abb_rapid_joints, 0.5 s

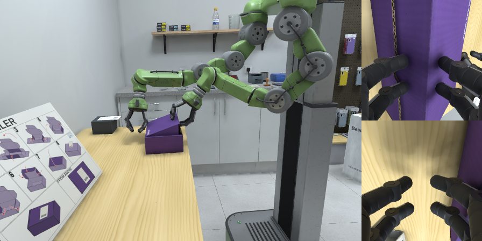R joints -6 40 21 33 52 -100 -142, 693 -42 67, 14 37 -92, -99 4 -13, 20, tips 18 -18 146, 18 18 147, -18 18 147, -18 -18 146. L joints -38 -32 62 82 5 -97 -114, 494 -1 113, 64 1 -77, 77 1 64, 33, tips 18 26 146, 18 -23 145, -18 -24 146, -18 26 146. Torso joints 727. Base. Camera 552 1085 404, -6 -96 -26, -100 8 -4
T_ROB_R: MoveAbsJ [-6.2,40.2,21.0,32.7,51.9,-100.4,-142.5], vmax, fine, tool0;
T_ROB_R: g_MoveTo 20.0;
T_ROB_R: Set_thumb [18.2,-18.1,146.4];
T_ROB_R: Set_index [18.4,17.9,147.0];
T_ROB_R: Set_middle [-18.4,18.5,146.7];
T_ROB_R: Set_ring [-18.4,-17.9,146.4];
T_ROB_L: MoveAbsJ [-38.5,-31.9,62.3,82.2,5.4,-97.0,-114.0], vmax, fine, tool0;
T_ROB_L: g_MoveTo 33.3;
T_ROB_L: Set_thumb [18.2,25.8,145.5];
T_ROB_L: Set_index [18.4,-23.5,145.1];
T_ROB_L: Set_middle [-18.4,-24.0,145.6];
T_ROB_L: Set_ring [-18.4,25.6,145.9];
Set_torso [726.7];
Set_base [0.0,0.0,0.0];

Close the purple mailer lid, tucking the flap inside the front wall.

T_ROB_R: MoveAbsJ [-4.8,41.8,23.4,31.7,54.1,-104.7,-140.2], vmax, fine, tool0;
T_ROB_R: g_MoveTo 21.6;
T_ROB_R: Set_thumb [18.1,-20.1,146.4];
T_ROB_R: Set_index [18.4,19.9,147.1];
T_ROB_R: Set_middle [-18.4,20.3,146.7];
T_ROB_R: Set_ring [-18.4,-20.0,146.4];
T_ROB_L: MoveAbsJ [-34.2,-27.3,68.3,72.1,23.1,-112.5,-111.4], vmax, fine, tool0;
T_ROB_L: g_MoveTo 37.2;
T_ROB_L: Set_thumb [18.2,28.8,145.8];
T_ROB_L: Set_index [18.4,-26.9,145.2];
T_ROB_L: Set_middle [-18.4,-27.4,145.6];
T_ROB_L: Set_ring [-18.4,28.7,146.3];
Set_base [0.0,-0.1,0.0];
